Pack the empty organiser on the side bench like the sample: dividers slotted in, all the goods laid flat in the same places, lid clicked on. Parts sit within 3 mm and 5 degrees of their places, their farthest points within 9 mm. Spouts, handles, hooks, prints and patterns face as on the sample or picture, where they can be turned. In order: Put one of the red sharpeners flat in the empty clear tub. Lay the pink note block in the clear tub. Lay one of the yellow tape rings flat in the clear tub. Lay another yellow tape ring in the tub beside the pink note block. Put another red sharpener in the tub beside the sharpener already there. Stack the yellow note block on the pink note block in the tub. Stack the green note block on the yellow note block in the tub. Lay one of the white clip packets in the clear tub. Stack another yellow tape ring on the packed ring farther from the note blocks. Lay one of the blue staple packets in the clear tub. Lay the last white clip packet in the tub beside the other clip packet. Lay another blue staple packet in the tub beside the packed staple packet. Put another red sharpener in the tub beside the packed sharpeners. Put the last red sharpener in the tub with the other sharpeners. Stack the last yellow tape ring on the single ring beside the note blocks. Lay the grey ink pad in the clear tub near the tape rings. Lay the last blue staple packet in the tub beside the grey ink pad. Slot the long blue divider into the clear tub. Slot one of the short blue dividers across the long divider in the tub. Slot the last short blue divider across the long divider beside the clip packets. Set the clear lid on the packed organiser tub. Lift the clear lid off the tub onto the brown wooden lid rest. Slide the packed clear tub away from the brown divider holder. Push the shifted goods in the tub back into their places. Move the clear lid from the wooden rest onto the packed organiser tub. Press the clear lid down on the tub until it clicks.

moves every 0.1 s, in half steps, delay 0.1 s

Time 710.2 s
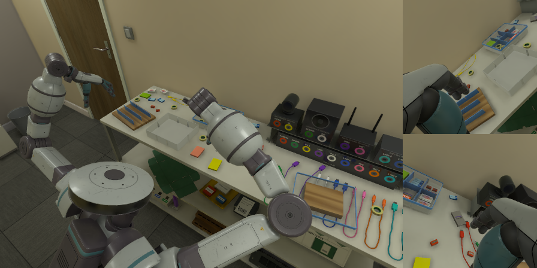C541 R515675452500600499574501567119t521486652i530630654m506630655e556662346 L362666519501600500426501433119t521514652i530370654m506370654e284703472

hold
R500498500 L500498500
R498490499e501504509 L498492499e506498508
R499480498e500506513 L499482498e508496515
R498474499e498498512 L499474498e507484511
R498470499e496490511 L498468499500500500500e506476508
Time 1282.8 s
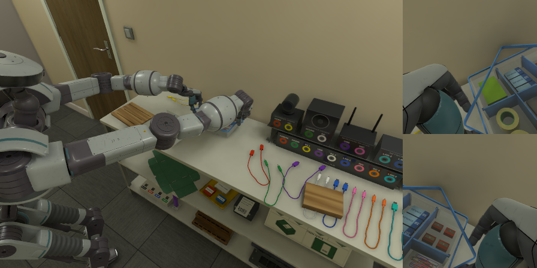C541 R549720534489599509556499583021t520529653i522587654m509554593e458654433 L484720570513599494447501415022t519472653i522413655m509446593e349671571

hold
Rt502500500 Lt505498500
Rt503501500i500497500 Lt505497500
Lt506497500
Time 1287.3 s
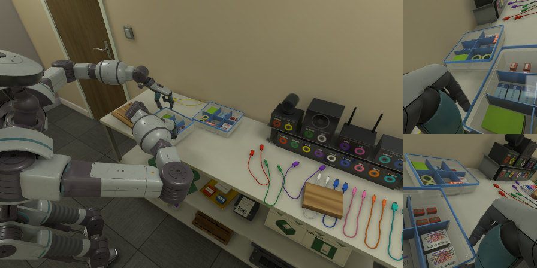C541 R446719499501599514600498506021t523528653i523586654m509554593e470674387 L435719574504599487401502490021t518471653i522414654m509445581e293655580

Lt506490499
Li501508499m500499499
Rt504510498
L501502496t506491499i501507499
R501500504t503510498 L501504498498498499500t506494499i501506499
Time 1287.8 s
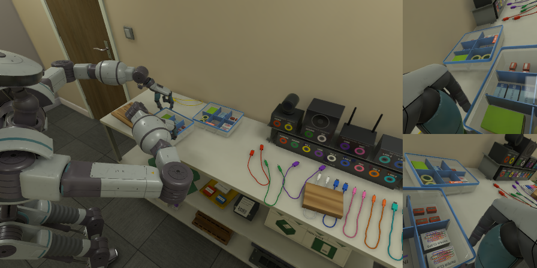C541 R446720499501599514600498506021t523529654i522586655m509554593e470674387 L434719574504599487401503490021t518470653i522413655m509444579e293655580

R501502504t503510498e503494503 L499504498t506496499i500504499
Re503494503 L499502498t505497500i500503500m500501502
Rt503510498 Lt504497500i500502500m500501504
Lt504495499i500504499
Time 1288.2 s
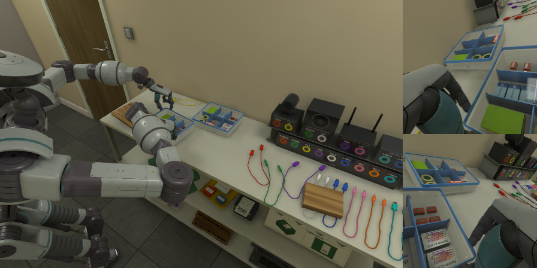C541 R446720499501599514600498506020t522530653i522587655m509554593e470674387 L434720574504599487401503489022t519471653i522414655m509444579e293655580

R501498502i502489497 Lt504496499i500503499
R501500502t503510498 Lt504497500i500502500m500501502
R501502502 L499504498t504496500i500503500m500501502
R501506502501500498500t502510498 L499506498t504492499i500506499m500500501
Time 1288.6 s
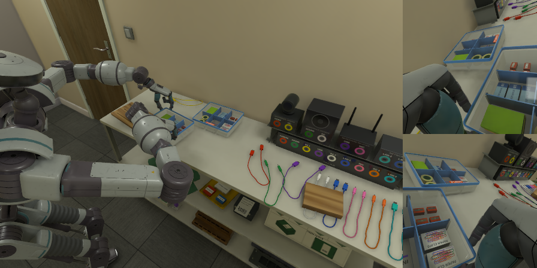C541 R446720499501599514600498506020t522530653i522586655m509554593e470674387 L434720574504599487401503489021t519471653i522413655m509445583e293655580

R501508502 L499508496m500499498
R499508502 L501508496t504495499i500504499m500499497
R499506502 L501508496t504497500i500502500
R501506504 L501508496m500500501
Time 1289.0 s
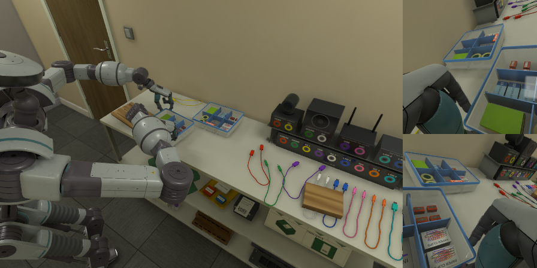C541 R446722499501599514600498506020t522530653i522586654m509554593e470674387 L434721574504599487401503489021t519471653i522414655m509445582e293655580

Lt504497500i500501500m500501503
Lt504498500
R499500502 L499502496i500501500m500501503
Ri501489498 Lt503499500m500500503
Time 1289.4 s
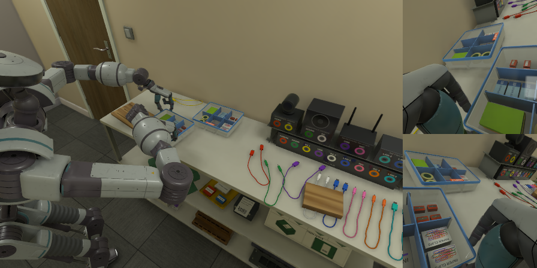C541 R446723499501599514600498506020t522530653i522586654m509554593e469675387 L434722574504599487401503489021t519471653i522413655m509446584e293656580

Li500500499m500500504
L501502498500500500500
Lm500500503
R500500500 Lt503496500i500503500
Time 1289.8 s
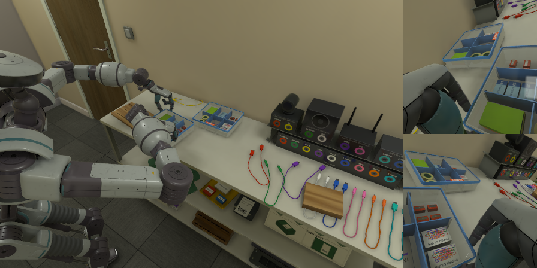C541 R446723499501599514600498506020t522530653i522586655m509554593e469675387 L434723574504599487401503489022t519472653i522413654m509446588e293656580

R501500498t502509499 L499500502t503492499i501507499m500500499
R502498494 L500500506t504487498i502513498m500500496
R502494492t501506499i501493499 L500494506t502492499i501508499m500500498
R501482496t501500499i500499499 L501482504t499501500i500499500m500500501
